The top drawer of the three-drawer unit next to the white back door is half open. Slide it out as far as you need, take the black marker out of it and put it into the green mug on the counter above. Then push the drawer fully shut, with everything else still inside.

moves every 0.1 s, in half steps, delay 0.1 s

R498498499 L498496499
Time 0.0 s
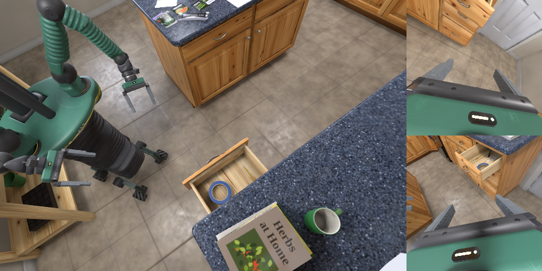C563 R361673306575566508511499401110e262577334 L390707400528567431427468439110e342589438

B501501499
B504505497
B509510493
L501500503 B513516490
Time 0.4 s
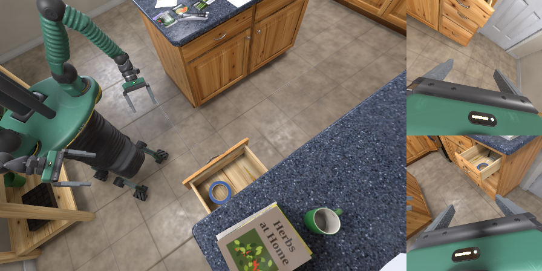C563 R361673305575566507510499401110e263577335 L391706399528567431427469440110e343589438

B517521487
B521525483
B525529480
B529533477
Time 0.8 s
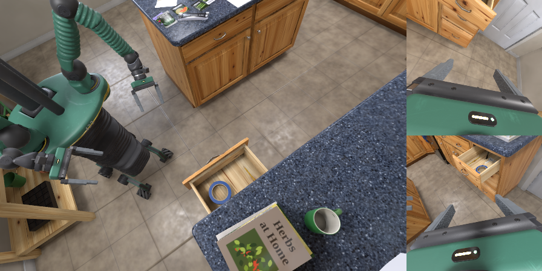C563 R370673307575566504506499400110e271577340 L403707399524567430424468443110e356589440

B533536475
B535540473
B538543471
B541546469
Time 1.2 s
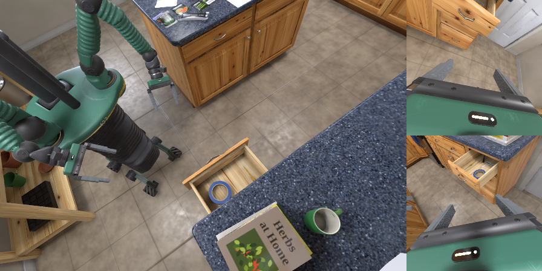C563 R384674308575566498498499400110e287577349 L425707398518567428420468450110e379589442

B543548467
B544550465
B545551465
B546552464
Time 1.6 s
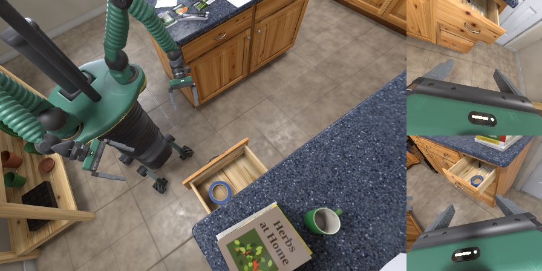C563 R402674309575566490487499401110e310577359 L452707393511567427415468458110e411589442

B547553464
B547553464
B547552464
B546551465
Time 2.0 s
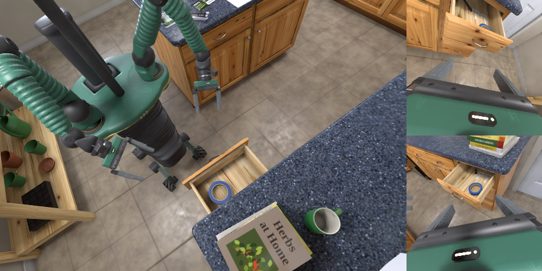C563 R422674307573566481476499403110e336577367 L481707385502567426411468468110e446589439

B544549466
B542547467
B540546469
B537543471
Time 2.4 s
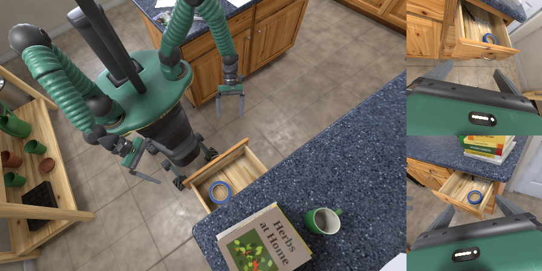C563 R440674304571566474466499406110e361577372 L507707375494567426408468478110e478589431

B535539473
B532536475
B528533478
B524528481
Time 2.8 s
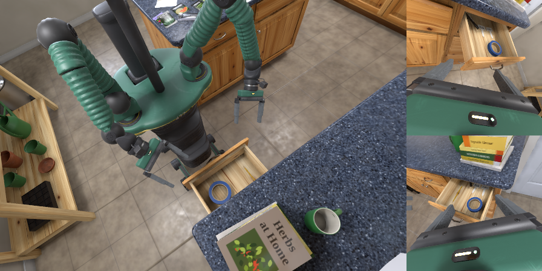C563 R454674299568566468458499409110e381577374 L527707365488567427406468486110e503589423

B521524484
B517519487
B512514490
B508510494
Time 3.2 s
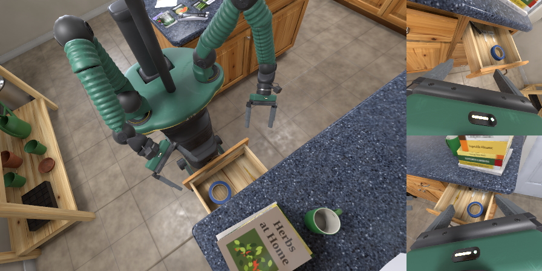C563 R461674296566566465454499411110e394577375 L537707358485567427406468490110e517588417

R493496502 B504505497
B501504499
B500509500
B501518500
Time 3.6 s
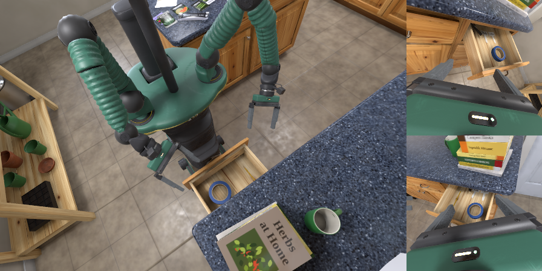C563 R463674296566566464453499412110e397577375 L539707357484567428406468491110e521588416

B503527500
B504535501
B504542501
B505548500
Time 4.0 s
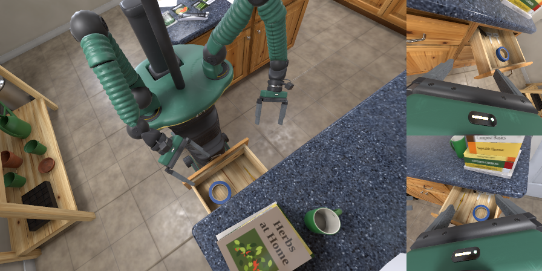C563 R475674302567566465453500412110e407577380 L551707363485567428406469491110e532589421

B506554500
B506558500
B507562500
B507565500
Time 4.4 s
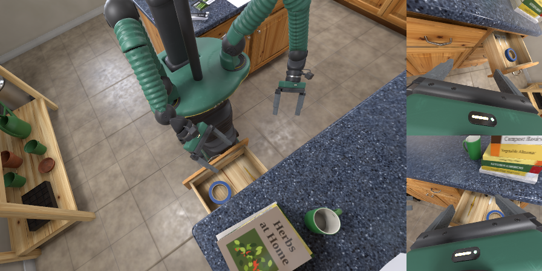C563 R497674313566566464453499412110e429577391 L574707375485567428406468491110e553589432

B507567500
B507568500
B507567500
B507565500
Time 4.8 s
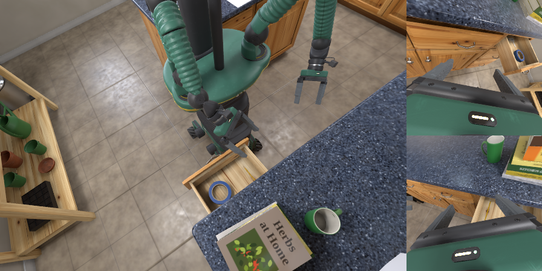C563 R525674327566566464453499412110e456577404 L601707388485567428406468491110e580589445

B507562500
B506558500
B506553500
B505548500
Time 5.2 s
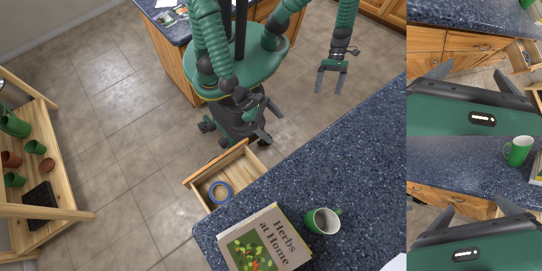C563 R550673339566566464453499412110e481577417 L626707401484567428406468491110e605589458

B504541500
B503533500
B503525500
B502517500
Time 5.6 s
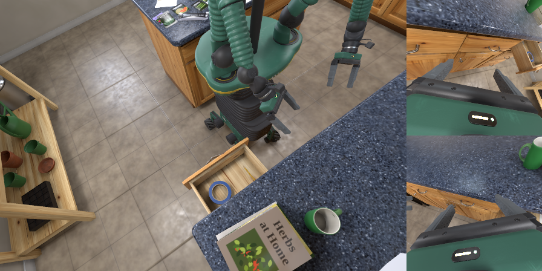C563 R565673347566566464453499412110e498577425 L642707409484567427406468491110e622588466

B501509500
hold
hold
hold
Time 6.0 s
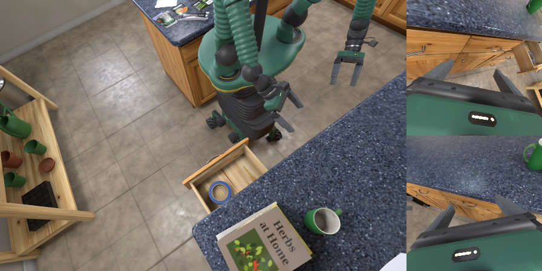C563 R568674348566566464453499412110e502577427 L644707410484567428406468491110e626588468

hold
hold
R478502497507504498495
R451506488514508496484
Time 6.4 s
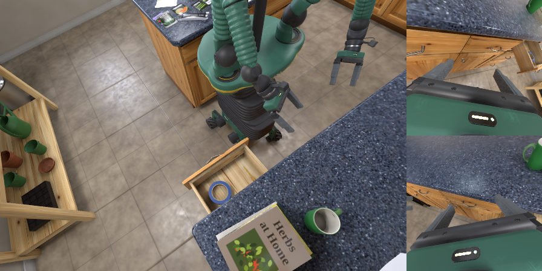C563 R568674348566566465453500412109e502577427 L644707410484567428406468491110e626589468

R422512480521510494500
R403518475525514494488
R389522473532516494500
R381522470534518493488
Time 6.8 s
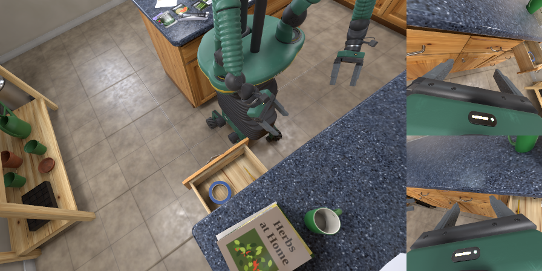C563 R551677344566568470446516418082e502577423 L644707410484567428406468491110e627589468

R378524469534518493500
R378524469535518491488
R379524469535520491500
R379524469534520493488
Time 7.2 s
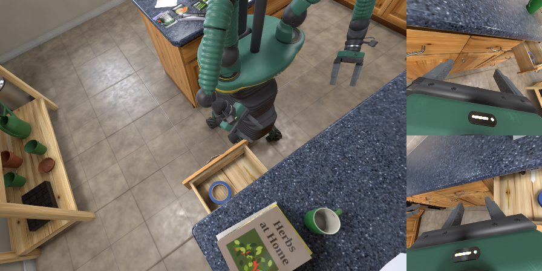C563 R528681338567570478439536430058e502579406 L644707410484567428406468491110e627589468

R381528472534522493500
R383534477536528489492
R393546487534540486500
R406556496532548486496
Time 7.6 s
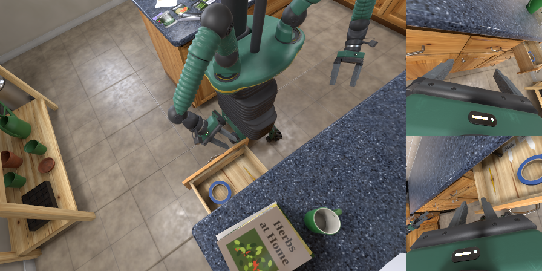C563 R500689331570570484431559458038e495588386 L644707410484567428406468491110e626589468

R432562508528554486500
R452566517523558489497
R463568523518560489500
R464568526518560489497
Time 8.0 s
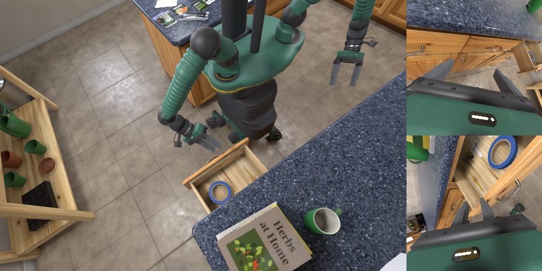C563 R487701332569567473429570495031e486597376 L644707410484567428406468491110e626589468

R463570528521560488500
R462570525520560490500
R464564524518556491500
R469556523516548491497
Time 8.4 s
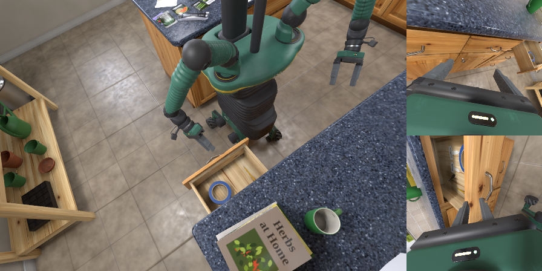C563 R478719338557567452445574539028e479604373 L644707410484567428406468491110e626589468

R475542519513538494500
R483528513510526497500
R491514508505514498500
hold
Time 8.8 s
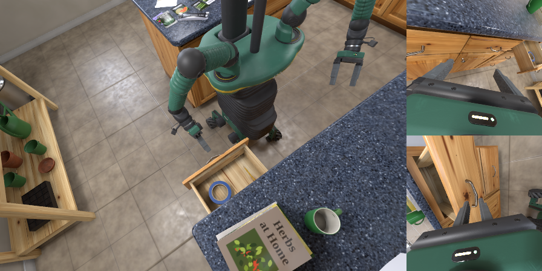C563 R473728341547569445461572557025e474609370 L644707410485567428406468491110e626589468

hold
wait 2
R501496503
R501492503
hold
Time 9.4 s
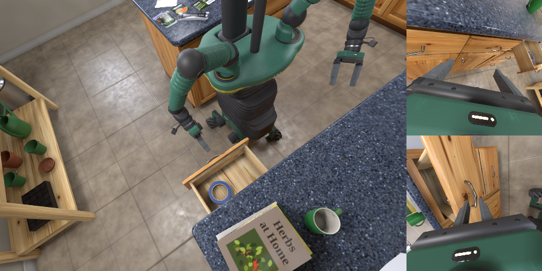C563 R473728341547569445462572558025e473610370 L644707410485567428406468491110e626589468

hold
hold
R506510494
R513522486
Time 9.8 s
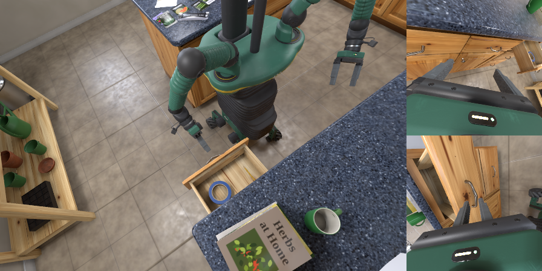C563 R473727341547569445462572558025e473609371 L644707410485567428406468491110e626589468

R516530478
R517532476
R517528481
R516522484
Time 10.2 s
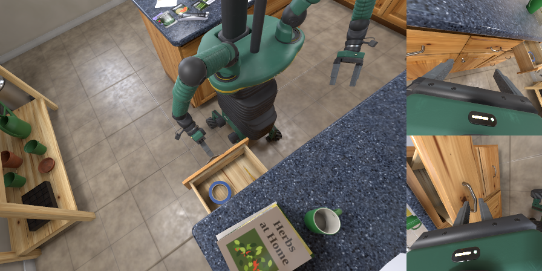C563 R477735336547569445462572558025e473614367 L644707410484567428406468491110e626589468

R513516486
R512514489
R506508494
hold
